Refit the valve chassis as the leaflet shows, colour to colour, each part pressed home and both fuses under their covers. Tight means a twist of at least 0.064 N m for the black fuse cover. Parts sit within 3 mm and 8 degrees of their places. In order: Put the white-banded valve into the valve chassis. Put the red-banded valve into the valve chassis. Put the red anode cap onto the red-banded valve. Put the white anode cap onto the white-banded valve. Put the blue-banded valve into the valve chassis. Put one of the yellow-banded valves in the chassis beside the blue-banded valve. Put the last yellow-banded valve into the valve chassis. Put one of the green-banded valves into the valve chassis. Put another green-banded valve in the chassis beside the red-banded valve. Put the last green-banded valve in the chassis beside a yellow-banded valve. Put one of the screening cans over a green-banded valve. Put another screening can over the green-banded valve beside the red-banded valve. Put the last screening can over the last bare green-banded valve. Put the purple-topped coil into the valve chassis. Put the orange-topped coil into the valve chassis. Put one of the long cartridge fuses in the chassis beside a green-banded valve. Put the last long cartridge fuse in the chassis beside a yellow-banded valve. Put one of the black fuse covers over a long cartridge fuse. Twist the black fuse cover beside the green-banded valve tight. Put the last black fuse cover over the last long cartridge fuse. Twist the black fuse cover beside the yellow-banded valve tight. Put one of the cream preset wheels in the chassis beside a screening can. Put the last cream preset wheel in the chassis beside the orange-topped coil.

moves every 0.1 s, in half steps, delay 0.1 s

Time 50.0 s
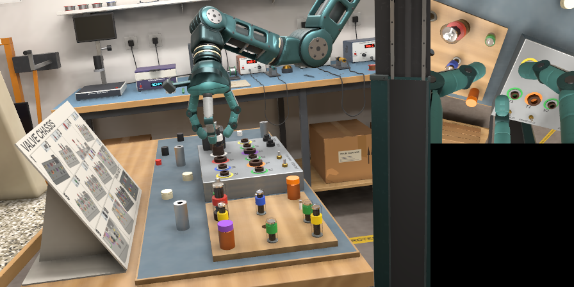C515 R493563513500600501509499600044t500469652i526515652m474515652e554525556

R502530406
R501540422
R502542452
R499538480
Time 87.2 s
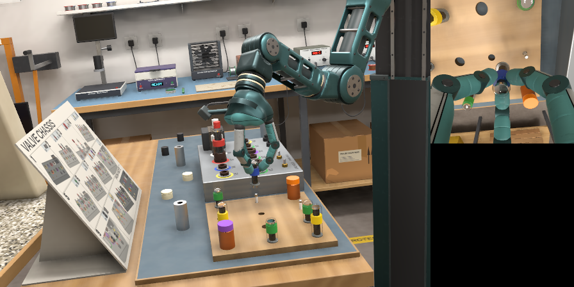C515 R512576502500600499554501584015t500485652i512507651m485509652e571548551

R466478594502484499500t500519490i479488486m525486484
R464488599502482499500t500517491i482490489m522488487
R463496597502482499500t500515493i484491491m520489489
R464502599502482499500t500514493i486492492m518490490
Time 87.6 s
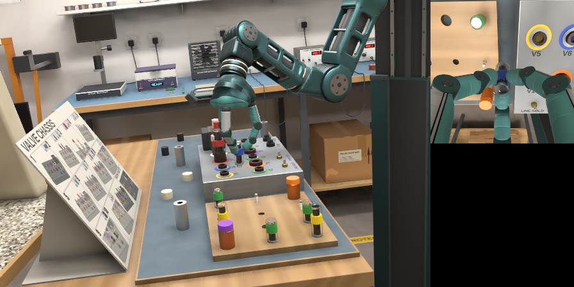C515 R506572520500600499544501590014t500485652i512507651m485509652e566548558

R465506597500484500500m518490490
R469508589500486500500m518490490
R473512578502488499500
R482518551
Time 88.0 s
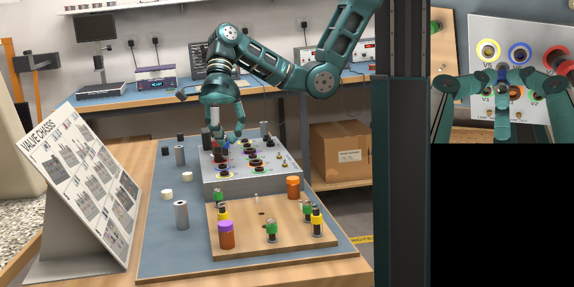C515 R497573543500600499531501595015t500485652i512507651m485509652e561547567

R489522524501498502500
R496514508501498502500
R501504502
Ri486493492m519491490
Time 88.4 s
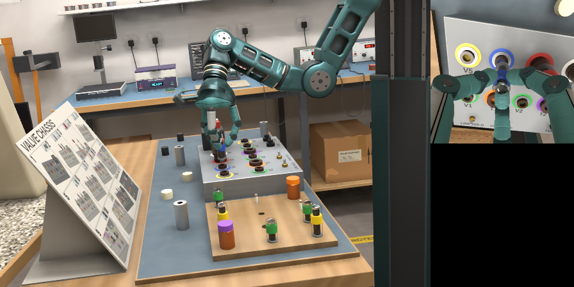C515 R495577549500600500529500596015t500485652i512507651m485509652e560547571

R500500500i486493492m519491490
Ri486493492m519491490
R497504497i486493492m519491490
R499510496i486493492m519491490
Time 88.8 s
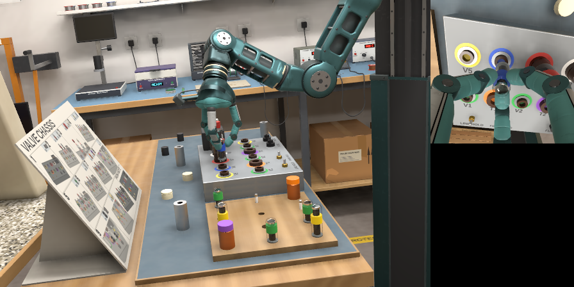C515 R495577549500600500529500596015t500485652i513507651m485509652e560547571

R500514497i486493492m519491490
R500516497i486493492m519491490
R500516500i486493492m519491490
R501520502t500516492i484492491m521490488
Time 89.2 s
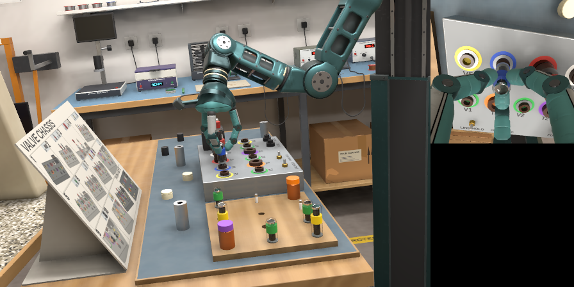C515 R495579548499600500528500596015t500485652i512507651m485509652e561547570

R500524500t500518491i481491489m524489486
R500526500t500520489i479489487m526487484
R501524502i480490487m525488484
R501520502500500497500i479490487m525488484
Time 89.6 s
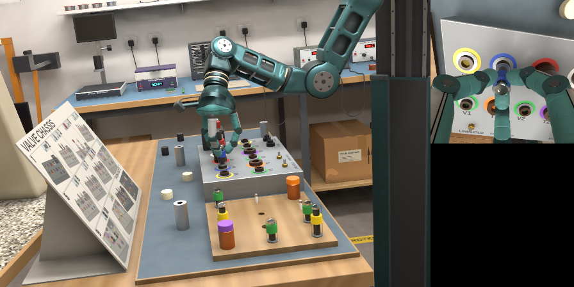C515 R495581548499600500528501596014t500485652i512507651m485509652e561547570

Ri479490488m525488485
Rt500519490i479488486
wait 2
R502510499
R502500499t500514493i484491490m518489490
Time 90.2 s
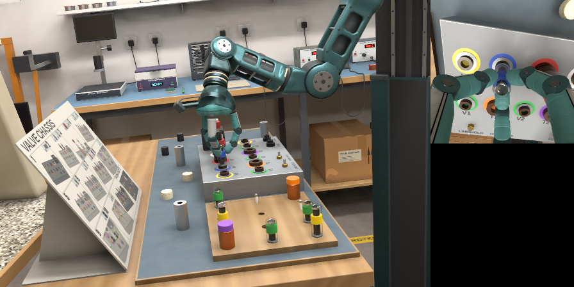C515 R495581548499600499528501596014t500485652i512507651m485509651e561547571

R502500499t500505498i494497497m507496497
Rt500499500i501500500m500500499
Rt500499500m499500500
Rt500499500i501501500m499501500
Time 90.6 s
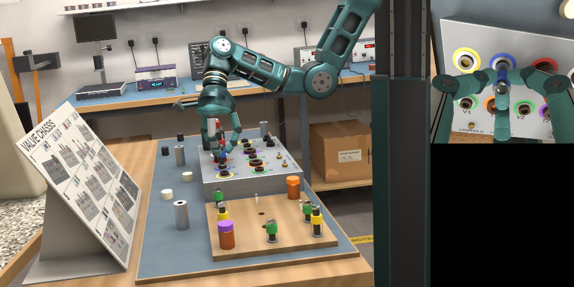C515 R495581548500600500528500596018t500484652i514508652m484509652e561547571

Rt500498500i501501500m499501500
Rt500494500i504502500m496502500
Rt500494499i506503500m495503500
Rt500496500m497502501
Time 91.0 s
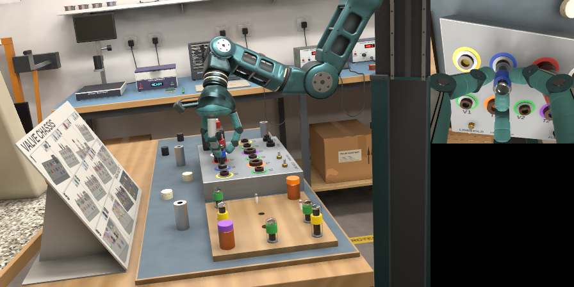C515 R495581548500600500528500596022t500481652i516509652m482510652e561547571

Rt500498500i503502501
R500496500
R500480500
R499462498t500498500i501501500m499500499
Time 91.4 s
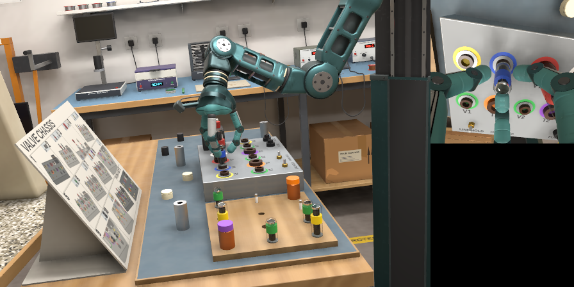C515 R495580548500600500528500596031t500476652i521512652m479512653e561547571

R500456490m499500500
R500460477
R499472447
R499480419
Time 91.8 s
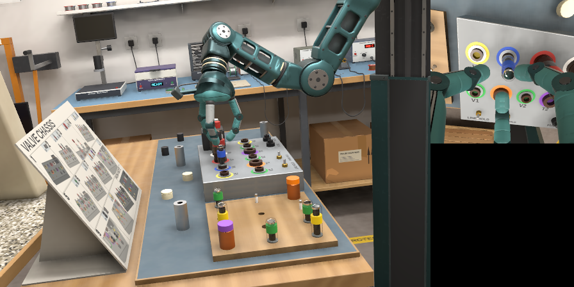C515 R495572546500600500528500596034t500475652i521512652m478513653e558545569

R501488399
R500494392
R501496389
R501498389
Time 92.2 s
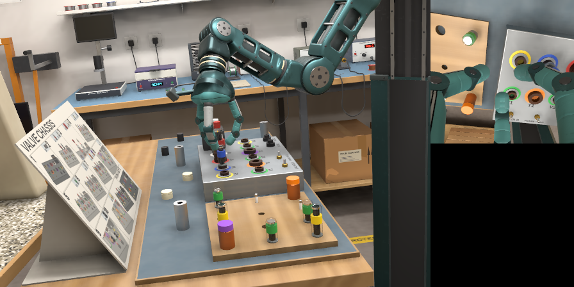C515 R495569522500600500529500596034t500475652i522512652m478513653e555542559

R499500390
R499504390
R499508390
R499516393
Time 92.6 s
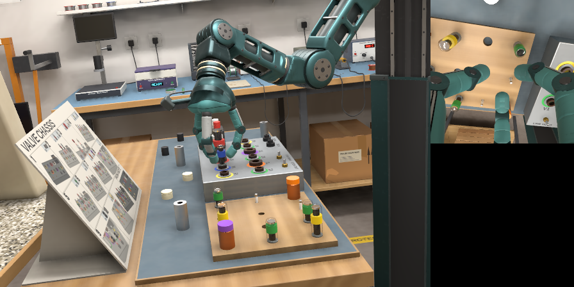C515 R495570498501600500528499596034t500474652i522512652m478513653e553537547

R500528405
R500538420498498501500
R500542449
R498540478
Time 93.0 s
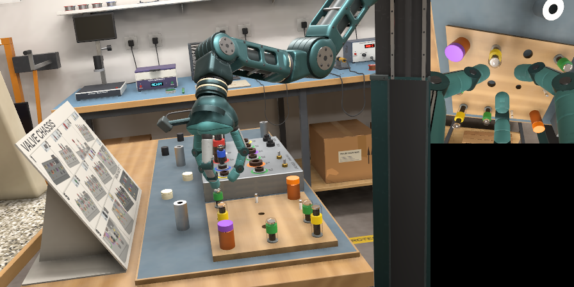C515 R495575480501600501528499596034t500474652i522512652m478513653e551529535

R499526496
hold
hold
hold
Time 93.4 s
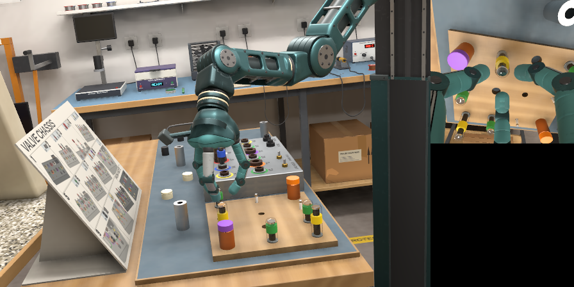C515 R495581477500600500528500596034t500474652i522512652m478513653e551528534

R500522500
R500542500t500502500i498499500m503498500
R500544500t500505500i496498500m505497500
R500534500
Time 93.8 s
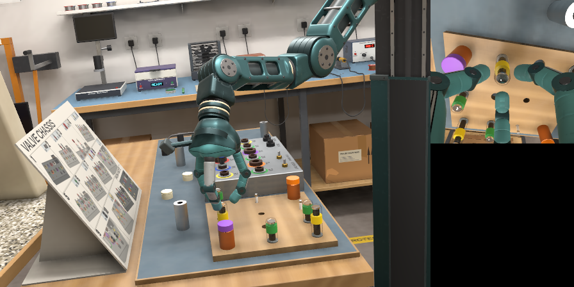C515 R495587477500600500528500596032t500476652i521512652m479512653e552528534

R500520500t500505500i496498500m505497499
Rt500505500i496498500m505497499
Rt500505500i496498500m505497500
Rt500505500i496498500
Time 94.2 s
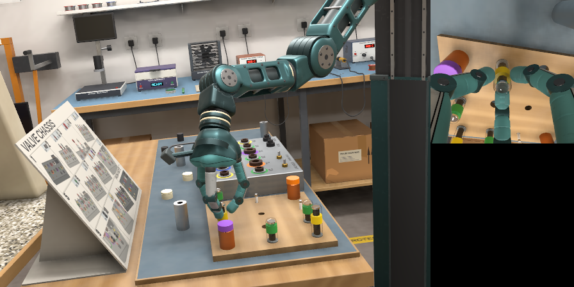C515 R495590477500600500528500596021t500481652i517510652m484509652e552528534

Rt500503499i496498498m504498498
Rt500510495i487492493m513493492
R500498500t500516490i479488486m521488485
R500484500t500518489i477487484m523487484
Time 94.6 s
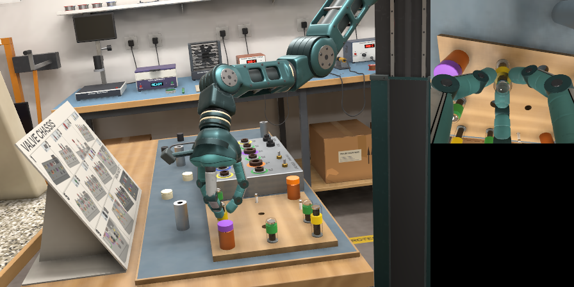C515 R495590477500600500528500596016t500484652i515509652m487508652e552528534

R501466502t500517490i477487485
R499446508t500517491
R494434518500502500500
R482438535
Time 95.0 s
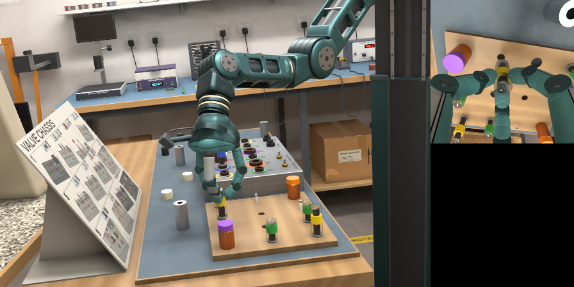C515 R495581478500600500528500596015t500485651i514508652m487507651e552529535

R469454554
R450474569
R442488578500502500500
R457496586
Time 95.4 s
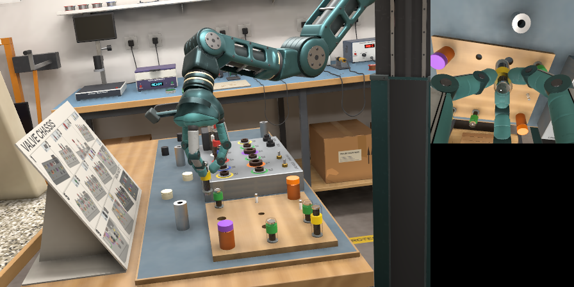C515 R486573490500600500529500596015t500485651i514508652m487507651e548528540

R480500590
R510502595
R531500596502502499500
R544500593
